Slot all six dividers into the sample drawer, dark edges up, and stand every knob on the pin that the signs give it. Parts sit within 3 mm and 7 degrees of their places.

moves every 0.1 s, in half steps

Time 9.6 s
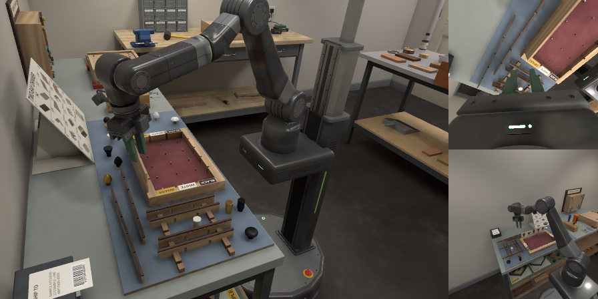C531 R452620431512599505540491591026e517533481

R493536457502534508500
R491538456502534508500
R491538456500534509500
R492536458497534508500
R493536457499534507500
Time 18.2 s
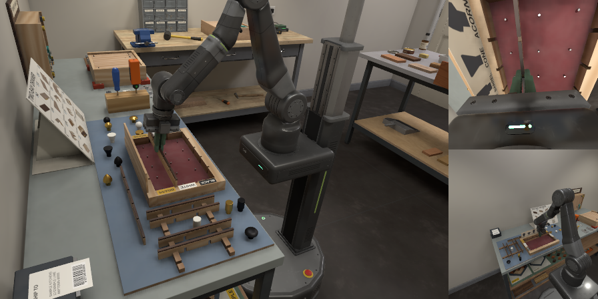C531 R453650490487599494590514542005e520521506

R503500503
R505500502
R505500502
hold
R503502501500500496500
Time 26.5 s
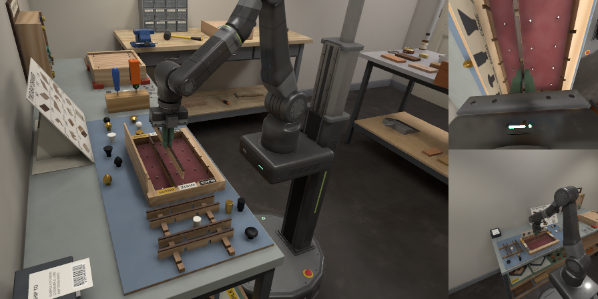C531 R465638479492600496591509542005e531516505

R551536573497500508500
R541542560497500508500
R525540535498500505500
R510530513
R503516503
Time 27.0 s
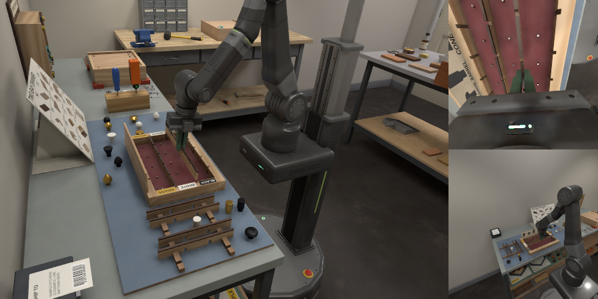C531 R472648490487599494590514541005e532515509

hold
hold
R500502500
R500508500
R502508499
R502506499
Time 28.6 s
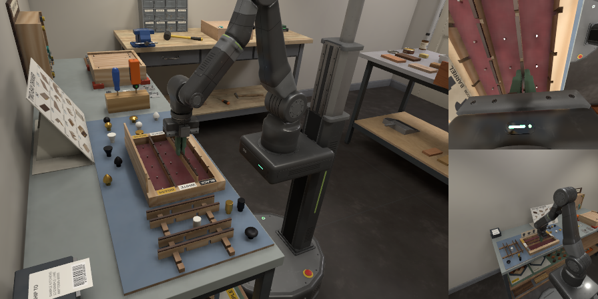C531 R472652490498600498591503542005e526518505

R500516500505500496500
R500516500
R502518499
R502522499
R502522499
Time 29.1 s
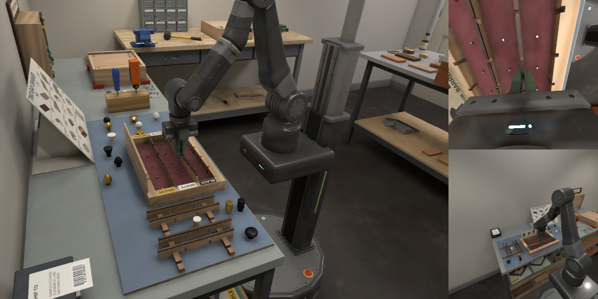C531 R472655490499600500591501542006e523520503

R500516500
hold
hold
R503500501498500501511
hold
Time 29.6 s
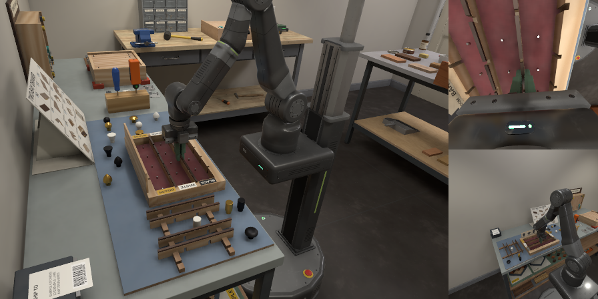C531 R472657489500600500591500542005e522521502

hold
hold
R500496500
R500480500
R502460499
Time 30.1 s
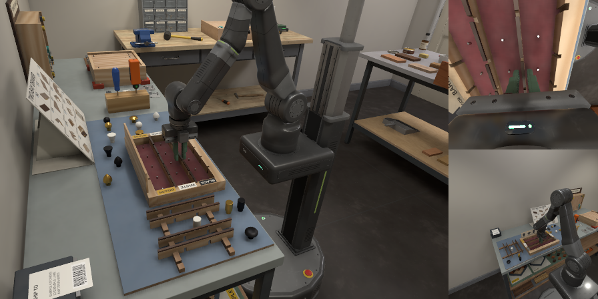C531 R472655489500600500591501542016e523520503

R504436494500498500500
R504424485500494500510
R507444477500482500500
R507472468500470500500
R508490459500464500500
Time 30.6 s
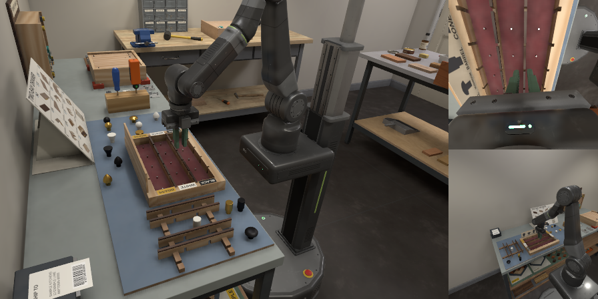C531 R473641484499600500584501554017e533515507

R510498456499464498500
R511500453499464498500
R510498454500464500500
R510500456500464500500
R510500456500464500500
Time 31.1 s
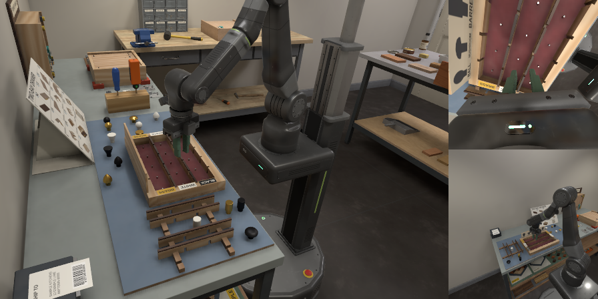C531 R476641471500600500561500580026e533516502

R511500453500464500500
R511498453498464501500
R510498454498464501500
R510500456500464500500
R510500456500464500500
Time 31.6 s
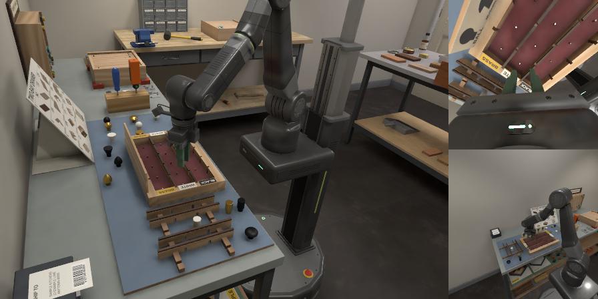C531 R478641458500600500529500596026e534518496

R510498456500464500500
R510498454500464500500
R510500454500464500500
R510498454497464499500
R510498456497464499500
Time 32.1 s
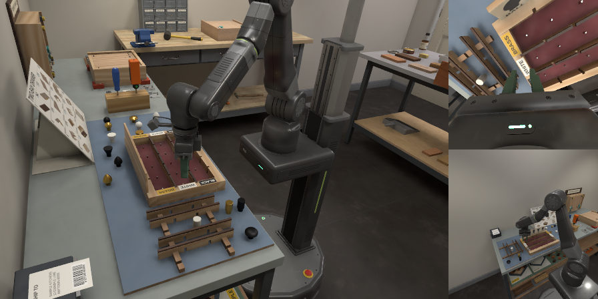C531 R481641445500600500495500600026e534521489

R510498456500464500500
R512498455500464500500
R511500457500468500500
R508500465500472500500
R506498475498480501500
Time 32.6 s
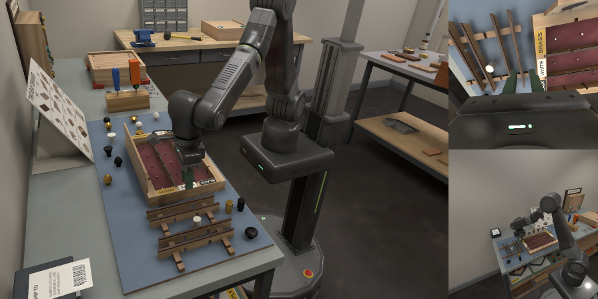C531 R484641433500600501463500593026e535524483

R503498488498488501500
R503498497
hold
hold
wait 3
R500498504
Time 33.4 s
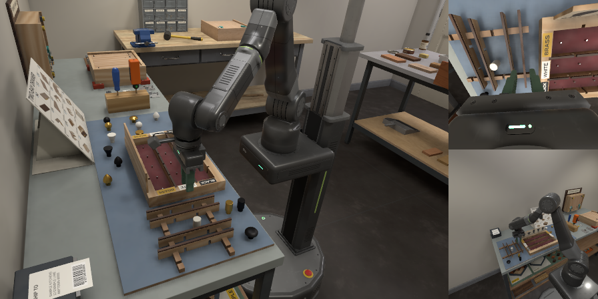C531 R484641431500600500458500591026e535524482

hold
hold
hold
R502518504
R502540504
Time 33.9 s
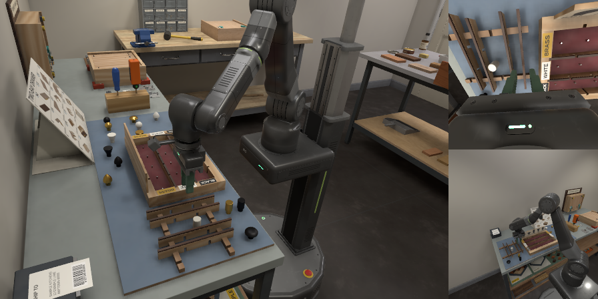C531 R484644431500600500458500591026e535524482

R501560502
R501566502
R501556502500498500500
R502538504
R502518504
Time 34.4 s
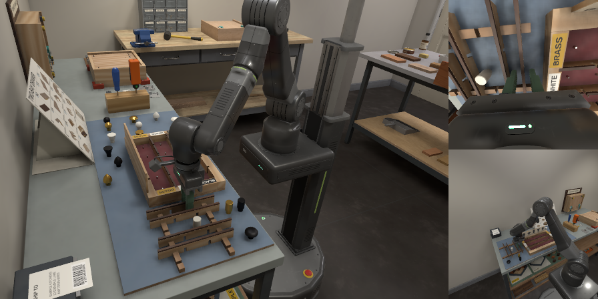C531 R484658431500600500458500591026e530531474

hold
hold
R501498502500500500474
hold
hold
hold
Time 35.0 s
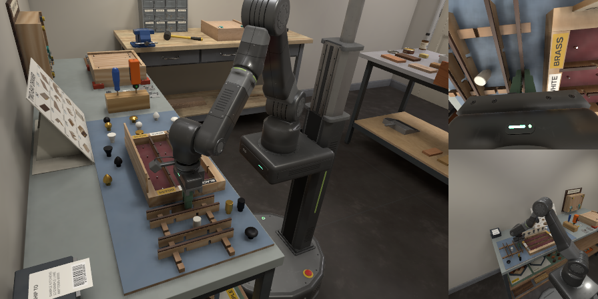C531 R484658431500600500458500591005e530531474

hold
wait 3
R501484502
R502466504
R501444513
R504434527
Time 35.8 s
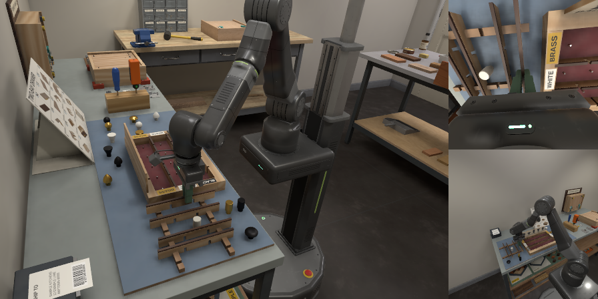C531 R484651432500600500458500591005e532528478

R506450561503500501500
R506478594
R506494609505500502500
R504496610505500502500
R493498609505500502500
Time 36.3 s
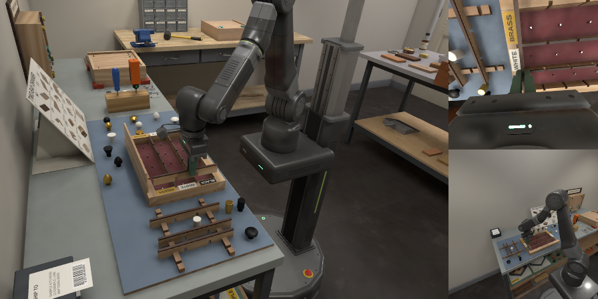C531 R485645456499600503457497590005e536519493

R478500607506500504500
R465498602506500504500
R455498598505500502500
R447498595505500502500
R444500594506500504500
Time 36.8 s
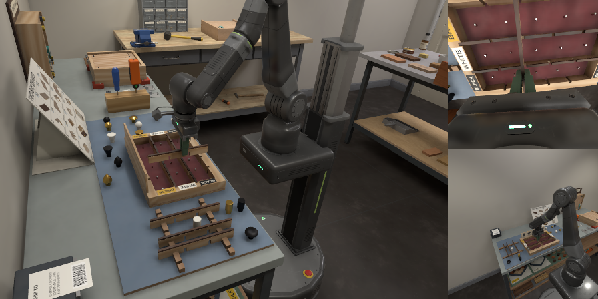C531 R475645483497600507458492590005e532516504

R444500594506500504500
R444498594505500502500
R446500589505500502500
R451502580
R469510552503500503500
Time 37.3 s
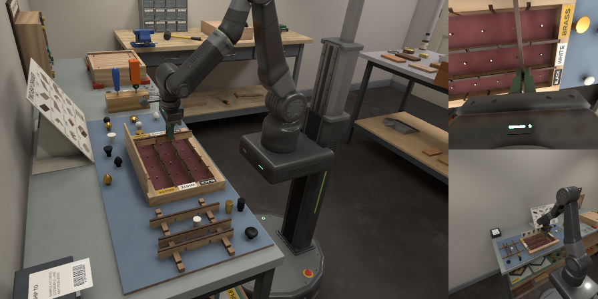C531 R461645506495599511458488590005e523518512

R487518524
R496512506
hold
hold
R502500499
hold
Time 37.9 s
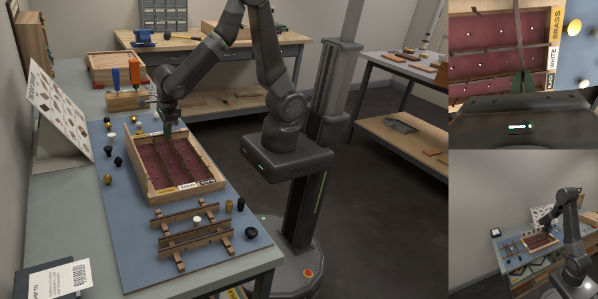C531 R458648511494599512458487590005e520519512

R503502501
R503506501
R501508502
R501506502
R502504499
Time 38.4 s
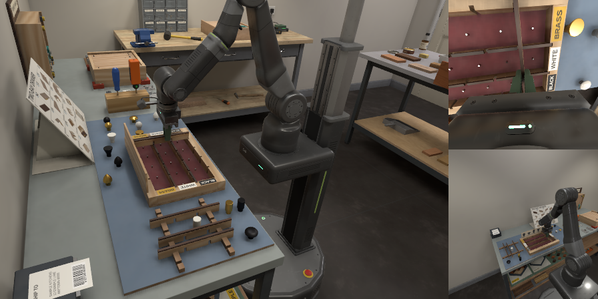C531 R457649511494599512458487590005e519520511

R504502498
R504500498
R504500498
R504502498
R502502499495500498500
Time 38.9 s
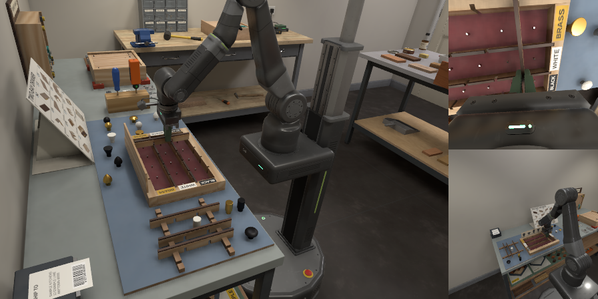C531 R458650510494599512458487590005e519520511

R500504500489500496500
R499508503489500494500
R501510502489500494500
R501512502489500494500
R501514502492500497500
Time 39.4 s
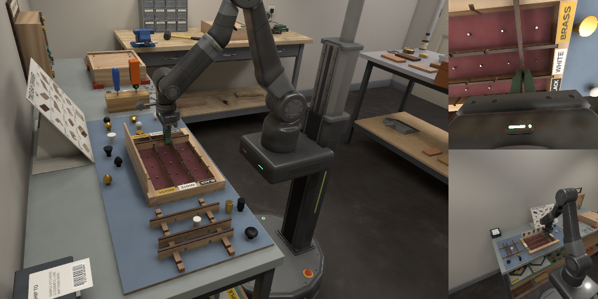C531 R458653511500600502457498590005e515521513

R501516502496500500500
R503516501
R501516502
R501508502
R503504501
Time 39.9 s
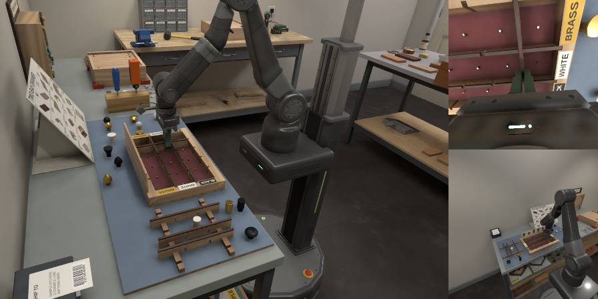C531 R458657511500600500458500591005e512523513

hold
hold
hold
R501500502500500500511
hold
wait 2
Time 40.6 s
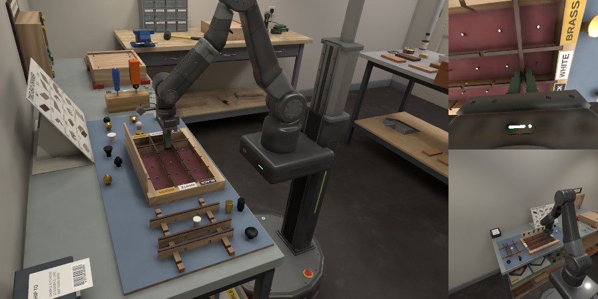C531 R458657511500600500458500591016e512523513

hold
hold
R502490499
R502474499
R503450497
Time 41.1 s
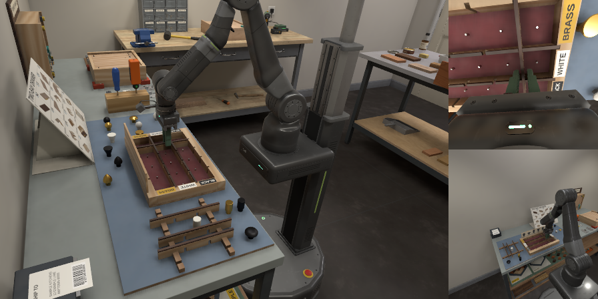C531 R457655511500600500458500591016e514522513

R506426493
R511430471500500500510
R522454437
R530480412
R534494405
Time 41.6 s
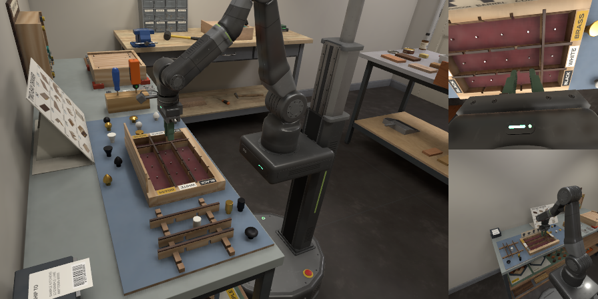C531 R463641496500600500458500591026e526517512

R536498405
R535498403
R533500404
R531500404
R534500405
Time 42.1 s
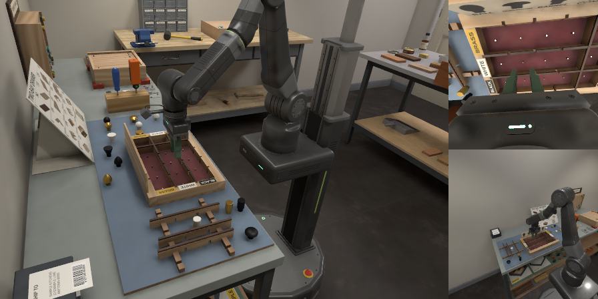C531 R472641469500600501458500591026e530518501

R534498405
R534498405
R534500405
R534500405
R532498406
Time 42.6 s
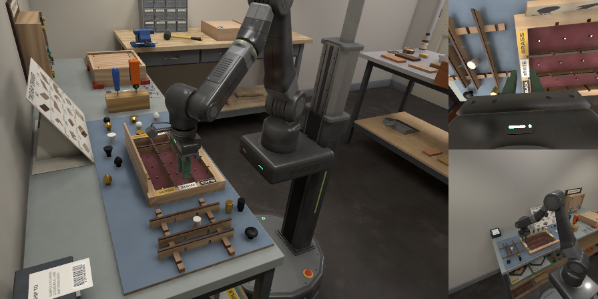C531 R481641442500600501458499591026e534521489

R531498409
R531498413
R526498431
R518500457
R510498478
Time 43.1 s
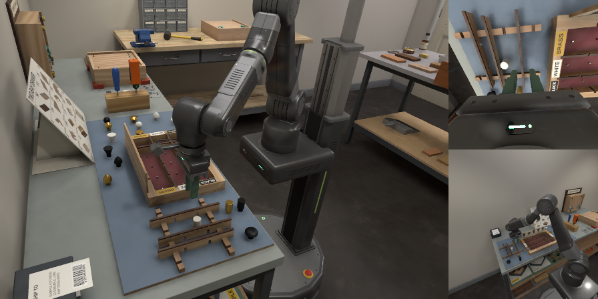C531 R488641424500600501458500591026e536526479

hold
R501498502
hold
hold
R502518504
R502540504
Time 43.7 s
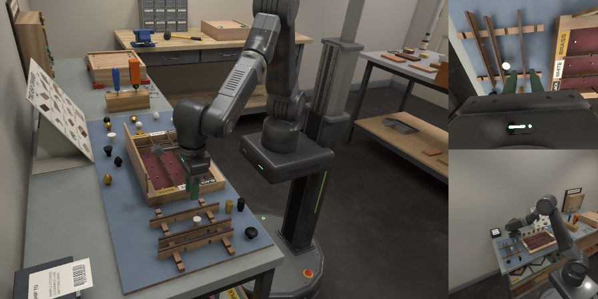C531 R488642423500600500458500591026e536526477

R502558504
R499566503
R499556503
R502538504
R502518504
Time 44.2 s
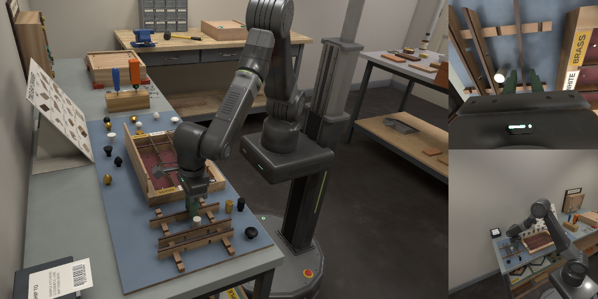C531 R488657423500600500458500591026e532533470

hold
hold
R501498502498500501474
hold
hold
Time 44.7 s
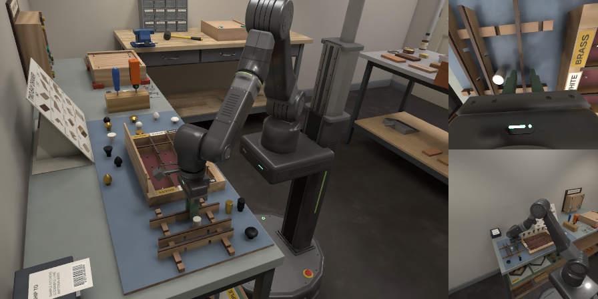C531 R488658423500600500458500591016e532533470

hold
hold
hold
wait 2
R501484502
R502468504
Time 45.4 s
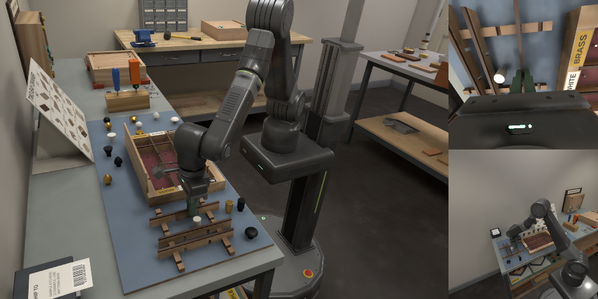C531 R488656423500600499458500591005e532532471

R501448511503500501500
R500438524505500502500
R496440550
R494452578505500502500
R491472596505500502500
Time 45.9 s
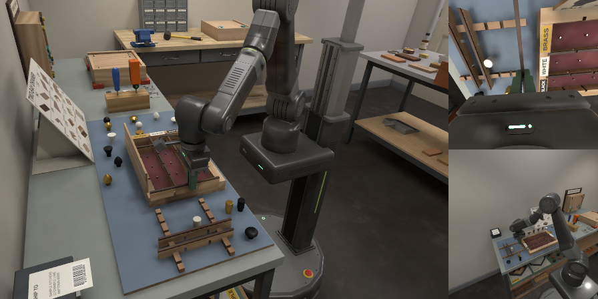C531 R487642436498600503458496590005e536524482

R488490600505500502500
R482498601505500502500
R477500599505500502500
R470500597503500503500
R464498595503500503500
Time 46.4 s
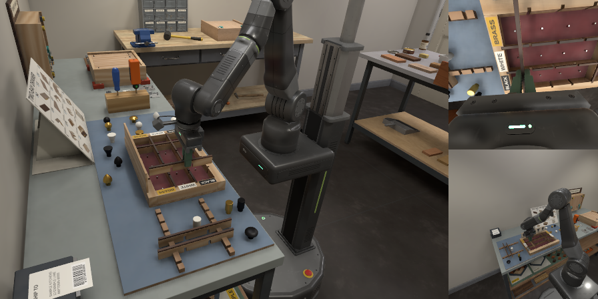C531 R480642463497600507458493590005e535518495

R462498594505500502500
R461500593505502502500
R460500591506502504500
R460500591
R461510584503500503500
